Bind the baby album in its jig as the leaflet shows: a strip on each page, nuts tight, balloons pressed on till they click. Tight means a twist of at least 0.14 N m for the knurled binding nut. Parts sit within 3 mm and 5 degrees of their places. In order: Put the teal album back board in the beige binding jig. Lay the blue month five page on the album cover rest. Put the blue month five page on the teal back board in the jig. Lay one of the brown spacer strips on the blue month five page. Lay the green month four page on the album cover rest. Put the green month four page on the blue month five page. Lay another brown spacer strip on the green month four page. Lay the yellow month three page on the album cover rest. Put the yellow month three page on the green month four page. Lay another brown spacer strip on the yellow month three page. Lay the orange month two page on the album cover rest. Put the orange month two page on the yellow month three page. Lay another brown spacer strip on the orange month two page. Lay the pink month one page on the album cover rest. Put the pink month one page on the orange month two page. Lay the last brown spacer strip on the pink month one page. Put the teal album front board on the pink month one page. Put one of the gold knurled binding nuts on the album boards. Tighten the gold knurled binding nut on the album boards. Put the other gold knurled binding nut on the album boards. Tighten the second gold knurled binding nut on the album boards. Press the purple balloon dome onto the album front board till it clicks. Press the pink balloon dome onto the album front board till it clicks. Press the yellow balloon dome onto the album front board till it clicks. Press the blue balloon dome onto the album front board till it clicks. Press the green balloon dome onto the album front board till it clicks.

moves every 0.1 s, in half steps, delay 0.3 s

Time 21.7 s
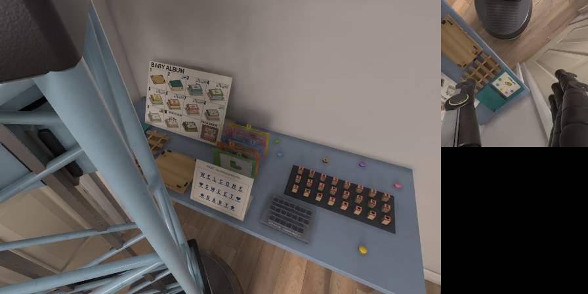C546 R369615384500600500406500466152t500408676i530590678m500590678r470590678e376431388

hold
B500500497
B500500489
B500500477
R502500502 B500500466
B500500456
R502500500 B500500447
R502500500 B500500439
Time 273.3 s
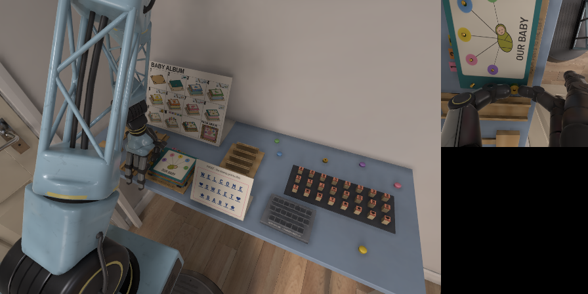C546 R422673395499600497450497413011t500481657i530603673m500516659r470598675e463503356

R501502496498566500500
R501502496498566500500i500496501r500499500
R501502496500566500500i500496502r500498501
R501502496500566500500
R501502496500566500500
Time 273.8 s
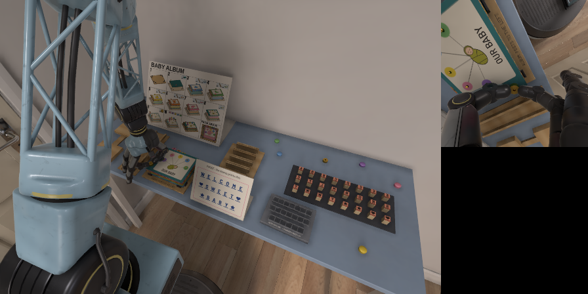C546 R422673395497600499409497458011t500481657i530598675m500516659r470597676e454500354

R499502496500566500500
R499502496500566500500
R499502496500566500500
R499502496500566500500
R499502496500568500500
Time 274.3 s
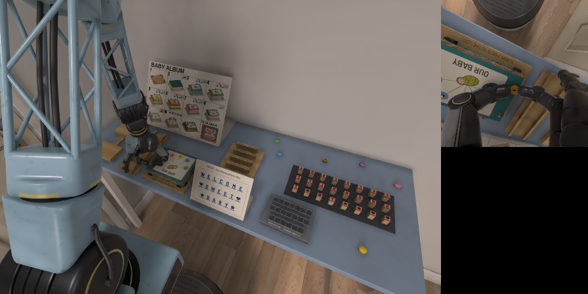C546 R422673395497600501402497517011t500481657i530594677m500516659r470595676e445498353

R499502496500566500500
R497502495500566500500
R497502495500566500500
R497502495500558500500
R497502495500534500500
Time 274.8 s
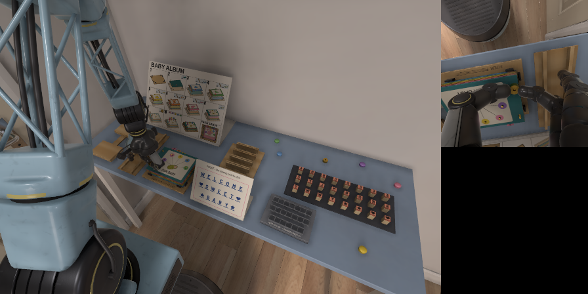C546 R423673395498600502429497571011t500481657i530594677m500516659r470595676e436497352

hold
hold
R497502495500514500500
R497502495500528500500
R497502495500536500500
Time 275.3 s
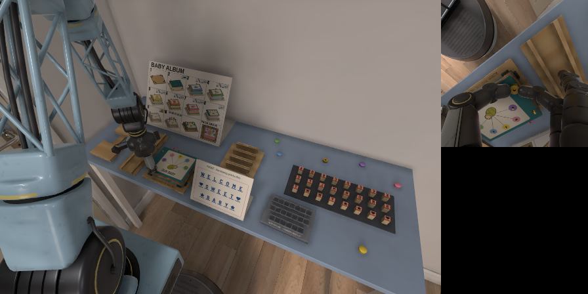C546 R423673395498600503457497590011t500481657i530594677m500516659r470595676e432496352

R497502495500534500500
R496502497500520500500
R496502497500508500500
hold
hold
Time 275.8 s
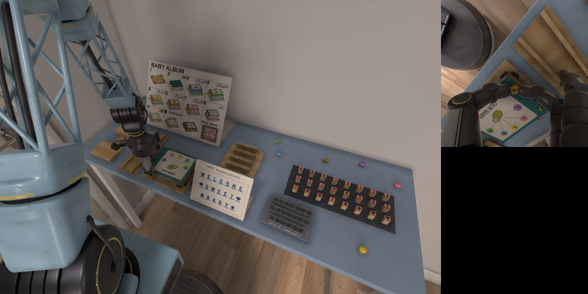C546 R423673395499600503480497598011t500481657i530594677m500516659r470595676e429496351

R497498495500498500500t500507496m500487494
R497496495500488500500t500499500m500499500
R497496495500450500500m500501500
R498498498500412500500t500499500
R500500498500392500500t500499500
